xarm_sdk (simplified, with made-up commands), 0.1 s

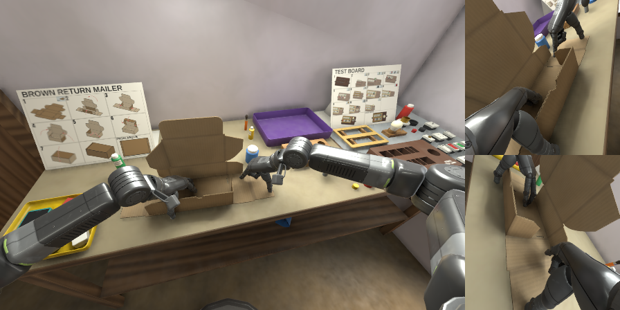R 486 -208 13, 0 -2 -100, 69 72 -1, 71, tips 15 -11 123, 15 108 123, 6 43 75, -10 40 66, -21 39 60. L 459 57 19, -5 -5 -100, -76 64 1, 96, tips 16 7 123, 21 -105 124, 4 -105 125, -13 -106 122, -28 -104 102. Base. Camera 110 -20 542, 71 -18 -68, -23 -97 2
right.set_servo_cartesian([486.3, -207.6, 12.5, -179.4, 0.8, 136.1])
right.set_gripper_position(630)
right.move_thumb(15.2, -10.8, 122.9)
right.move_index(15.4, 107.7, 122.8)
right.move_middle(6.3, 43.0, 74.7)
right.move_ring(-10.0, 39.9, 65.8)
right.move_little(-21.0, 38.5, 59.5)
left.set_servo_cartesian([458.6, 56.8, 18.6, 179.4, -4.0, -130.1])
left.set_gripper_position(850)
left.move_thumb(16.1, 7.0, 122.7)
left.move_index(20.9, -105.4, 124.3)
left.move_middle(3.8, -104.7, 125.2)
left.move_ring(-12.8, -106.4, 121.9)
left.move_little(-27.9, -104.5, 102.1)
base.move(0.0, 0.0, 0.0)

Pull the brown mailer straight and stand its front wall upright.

right.set_servo_cartesian([484.3, -208.4, 3.3, -179.5, 0.6, 136.7])
right.set_gripper_position(500)
right.move_thumb(13.3, -7.3, 123.5)
right.move_index(17.9, 109.6, 121.8)
right.move_middle(6.2, 43.1, 74.7)
right.move_ring(-10.2, 40.0, 65.8)
right.move_little(-20.6, 38.5, 59.4)
left.set_servo_cartesian([453.8, 60.3, 2.6, 175.5, -5.1, -130.5])
left.set_gripper_position(826)
left.move_thumb(15.1, 6.6, 122.9)
left.move_index(20.9, -105.5, 124.5)
left.move_middle(4.8, -98.4, 128.3)
left.move_ring(-12.8, -106.4, 122.0)
left.move_little(-27.8, -103.9, 102.5)
